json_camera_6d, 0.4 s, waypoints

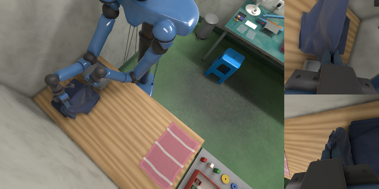R -526 79 963, 2 73 68, -82 -38 43, 9. L -416 -62 1028, -66 37 65, -70 -63 -34, 11. Base. Camera 1178, 8 -36 -93
{"right": {"position": [-0.526, 0.079, 0.963], "rotation": [-0.575, 0.567, -0.590, -0.818, -0.380, 0.432], "gripper": 0.009}, "left": {"position": [-0.416, -0.062, 1.028], "rotation": [-0.288, 0.679, -0.675, -0.696, -0.633, -0.340], "gripper": 0.011}, "base": [0.000, 0.000, 0.000]}

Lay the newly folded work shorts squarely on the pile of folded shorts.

{"right": {"position": [-0.633, 0.052, 1.072], "rotation": [-0.591, 0.524, -0.613, -0.806, -0.351, 0.477], "gripper": 0.005}, "left": {"position": [-0.525, -0.090, 1.136], "rotation": [-0.358, 0.657, -0.664, -0.758, -0.619, -0.203], "gripper": 0.007}, "base": [0.000, 0.000, 0.000]}
